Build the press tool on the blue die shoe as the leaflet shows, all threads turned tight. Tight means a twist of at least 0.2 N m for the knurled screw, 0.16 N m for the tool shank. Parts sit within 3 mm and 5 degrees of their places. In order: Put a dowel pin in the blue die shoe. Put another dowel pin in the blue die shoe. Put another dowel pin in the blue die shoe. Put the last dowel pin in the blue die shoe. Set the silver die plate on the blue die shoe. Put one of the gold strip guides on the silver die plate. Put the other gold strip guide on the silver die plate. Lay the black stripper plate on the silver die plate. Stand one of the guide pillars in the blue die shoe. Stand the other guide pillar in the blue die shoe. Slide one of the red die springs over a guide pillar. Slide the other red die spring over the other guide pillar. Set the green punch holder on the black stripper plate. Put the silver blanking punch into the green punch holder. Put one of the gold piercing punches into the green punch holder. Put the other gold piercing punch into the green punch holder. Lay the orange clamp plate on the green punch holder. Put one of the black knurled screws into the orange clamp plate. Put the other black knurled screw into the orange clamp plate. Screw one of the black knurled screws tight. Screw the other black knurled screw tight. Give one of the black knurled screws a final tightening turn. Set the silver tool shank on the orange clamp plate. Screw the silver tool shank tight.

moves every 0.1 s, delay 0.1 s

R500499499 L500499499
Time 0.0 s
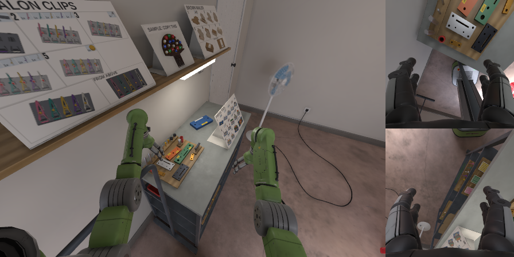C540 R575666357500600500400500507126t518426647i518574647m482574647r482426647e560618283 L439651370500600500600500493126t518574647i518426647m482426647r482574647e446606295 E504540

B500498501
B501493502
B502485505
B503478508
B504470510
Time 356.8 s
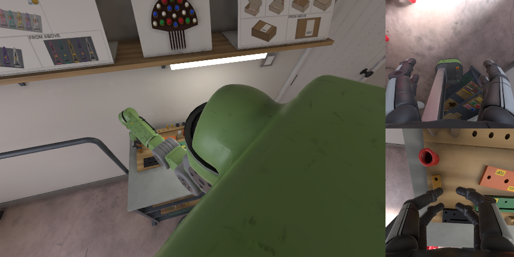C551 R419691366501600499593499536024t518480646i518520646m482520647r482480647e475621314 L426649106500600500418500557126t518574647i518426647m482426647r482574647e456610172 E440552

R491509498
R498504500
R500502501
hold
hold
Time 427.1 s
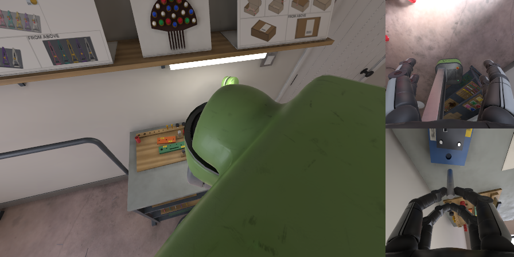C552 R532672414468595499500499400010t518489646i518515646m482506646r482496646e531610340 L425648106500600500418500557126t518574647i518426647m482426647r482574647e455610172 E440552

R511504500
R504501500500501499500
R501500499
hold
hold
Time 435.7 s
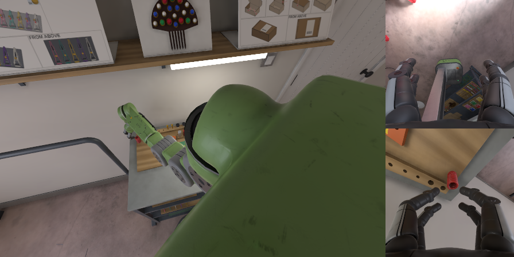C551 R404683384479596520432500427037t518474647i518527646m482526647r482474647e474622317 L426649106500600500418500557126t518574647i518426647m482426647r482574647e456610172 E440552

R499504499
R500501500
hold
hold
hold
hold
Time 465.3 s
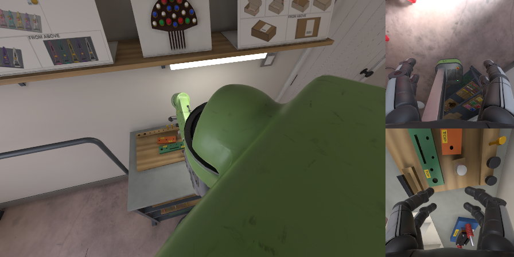C551 R487679385508600501487500599059t518462647i518537647m482537647r482463647e503634314 L425648106500600500418500557126t518574647i518426647m482426647r482574647e456610172 E440552

R466517467499492505500
R468522470499493505500
R476525478499495504500
R486526486499496502500
R494519494
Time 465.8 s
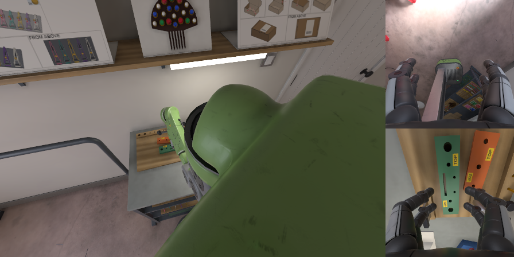C551 R471690370501600500475500597059t518462647i518537647m482537647r482463647e502640302 L425649106500600500418500557126t518574647i518426647m482426647r482574647e456610173 E440552

R499511498
R501505500500500501500
R501502500
hold
hold
hold
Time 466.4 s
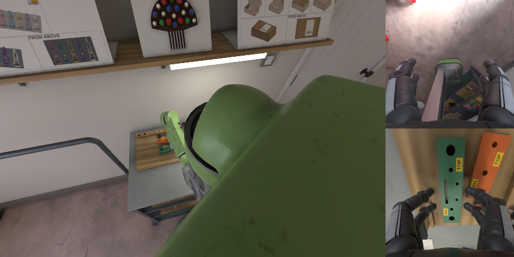C551 R470695369500600500474500596059t518462647i518537647m482537647r482463647e502641300 L425648106500600500418500557126t518574647i518426647m482426647r482574647e456610173 E440552

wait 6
R501500500
hold
hold
R501500500
hold
R501500500
R501504500
R501508500
R501509499
R501509499
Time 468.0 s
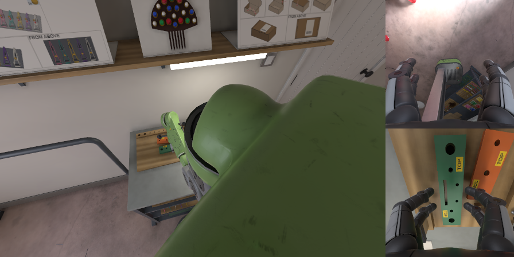C551 R470697369500600500474500596059t518462647i518537647m482537647r482463647e503641300 L425648106500600500418500557126t518574647i518426647m482426647r482574647e456610173 E440552

R501507500
R501505500
R501502499
R500501498
R500500496
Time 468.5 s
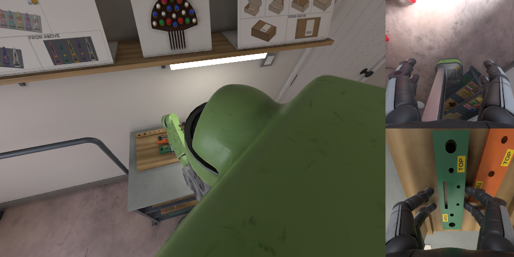C551 R470700369500600500474500596059t518462647i518537647m482537647r482463647e503641300 L425648106500600500418500557126t518574647i518426647m482426647r482574647e456610172 E440552

R499501494
R498501494
R498501493i500498500
R498501494m500497500
R498501495i500495500m500495500
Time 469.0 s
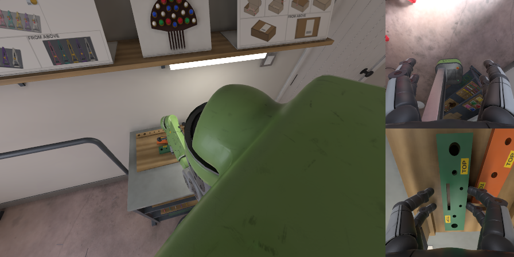C552 R469701367500600501474500597063t518462647i518541647m482542647r482463647e503642298 L425648106500600500418500557126t518574647i518426647m482426647r482574647e455610172 E440552

R497501496
R497501498i500493500m500493500
Rm500492499
Ri500492499m500492499
hold
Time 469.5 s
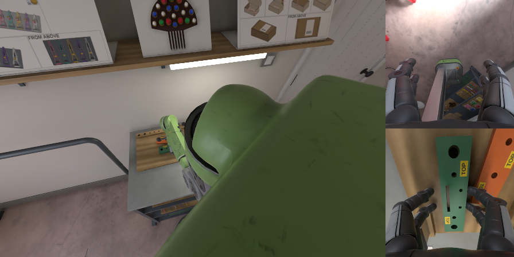C552 R468701367501600501474500597061t518462647i518540647m482540647r482463647e503642298 L425648106500600500418500557126t518574647i518426647m482426647r482574647e456610172 E440552

Ri500493499m500492499
Ri500493499
Ri500493499
R499500497t500503500i500497500m500497500r500503500
R499500501t500504499i500494499m500494499r500505499
R499501504499499501500t500512498i500482497m500482497r500518497
R499501504t500521494i500469491m500469492r500530491
Rt500521494i500467490m500468490r500530490
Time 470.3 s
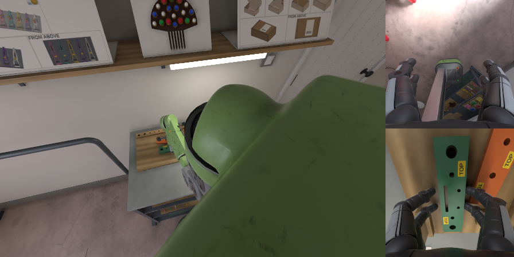C551 R468701369500600500474500597052t518467646i518535646m482535646r482469646e502641300 L425648106500600500418500557126t518574647i518426647m482426647r482574647e456610172 E440552

Rt500496501i500501501m500501501r500495501
Rt500501500i500495500m500495500r500504500
Rt500513497i500480495m500480495r500520495
Rt500525492i500465487m500465488r500536487
Rt500527490i500460484m500460484r500539483
hold
Rr500538484
R500499499
R500498499
R500497500
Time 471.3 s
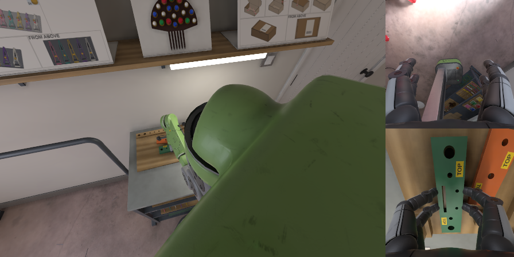C551 R468701369500600500473500596043t518472645i518531646m482531646r482472646e502641300 L425648106500600500418500557126t518574647i518426647m482426647r482574647e456610172 E440552

R500494500
R500491499
R500489500
R500488501
R501490500
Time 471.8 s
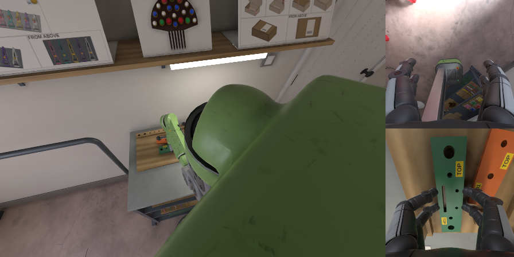C552 R468700368500600499473501596043t518472646i518531646m482531646r482472646e502641300 L425648106500600500418500557126t518574647i518426647m482426647r482574647e456610172 E440552

R501490499
hold
R500494500
R500495500
R503490500500497500500
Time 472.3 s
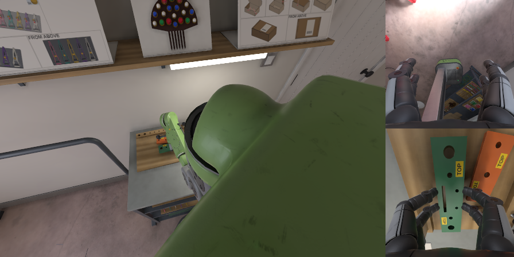C552 R468697369500600499473501596043t518472646i518531646m482531646r482472646e502641300 L425648106500600500418500557126t518574647i518426647m482426647r482574647e456610172 E440552

R506484501500492500500
R510481502501487500500
R513480503501484500500
R515481503500482500500
R514482503500481500500
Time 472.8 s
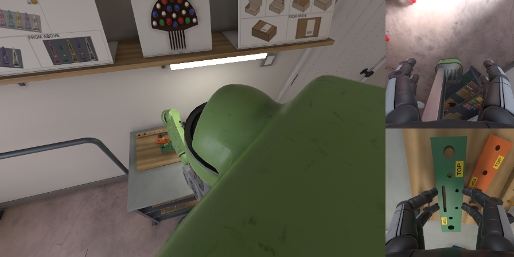C552 R472692370500600500457500590043t518472646i518531646m482531646r482472646e503640300 L425648106500600500418500557126t518574647i518426647m482426647r482574647e456610172 E440552

R514484503500480500500
R515484504500480500500
R515483504500481500500
R516483503500481500500
R518483503500481499500
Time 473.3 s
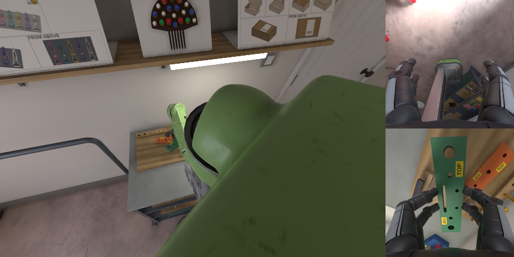C552 R479684372499600500428500569043t518472646i518531646m482531646r482472646e505639301 L425648106500600500418500557126t518574647i518426647m482426647r482574647e456610172 E440552

R520483504500481499500
R522483504500481500500
R524481505500481500500
R526481505500480500500
R527480505500480500500
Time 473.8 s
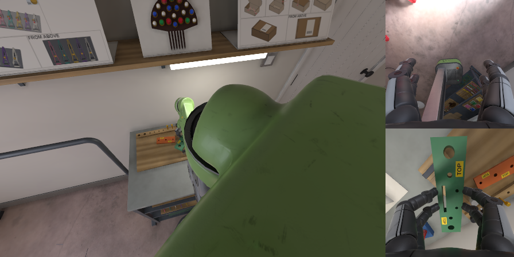C552 R490677375500600499408500539043t518472646i518531646m482531646r482472646e507636303 L425648106500600500418500557126t518574647i518426647m482426647r482574647e456610172 E440552

R530480505500481499500
R532478505500481499500
R535478505500481500500
R537477506500481500500
R538478507501480500500
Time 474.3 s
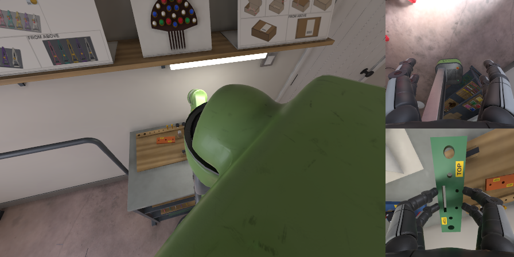C552 R506668378500600499400500504043t518472646i518531646m482531646r482472646e512630306 L425648106500600500418500557126t518574647i518426647m482426647r482574647e456610172 E440552

R538478507501480499500
R536481508500481499500
R534482509500481499500
R532485510500481500500
R530487511501481500500
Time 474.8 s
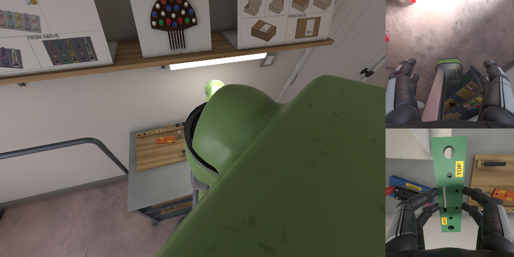C552 R526659383500600499405500468043t518472646i518531646m482531646r482472646e517621311 L425648106500600500418500557126t518574647i518426647m482426647r482574647e455610172 E440552

R528489512501480499500
R527490512501481499500
R525492513500481500500
R523494514500481500500
R521496515501481499500
